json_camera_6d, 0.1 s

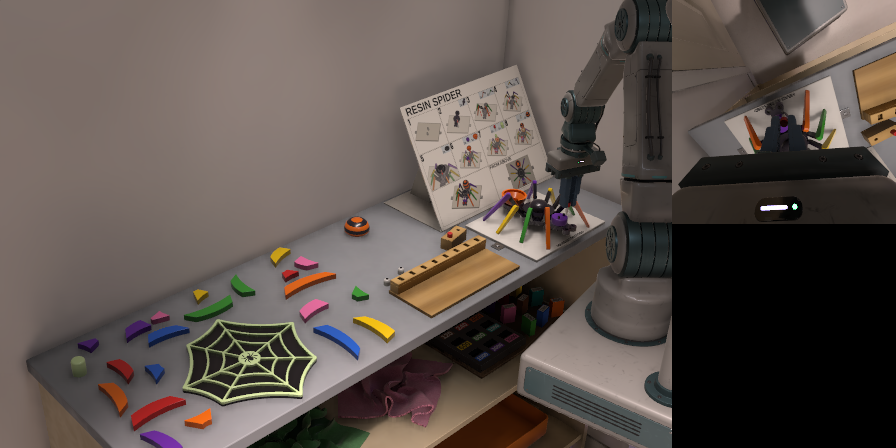R 513 -52 2097, -1 87 49, -92 19 -35, 10. Base. Camera 1108, 0 -87 -50
{"arm": {"position": [0.513, -0.052, 2.097], "rotation": [0.394, 0.458, -0.797, -0.919, 0.187, -0.347], "gripper": 0.010}, "base": [0.000, 0.000, 0.000]}

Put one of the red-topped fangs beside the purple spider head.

{"arm": {"position": [0.519, -0.036, 2.112], "rotation": [0.379, 0.461, -0.803, -0.925, 0.187, -0.329], "gripper": 0.000}, "base": [0.000, 0.000, 0.000]}
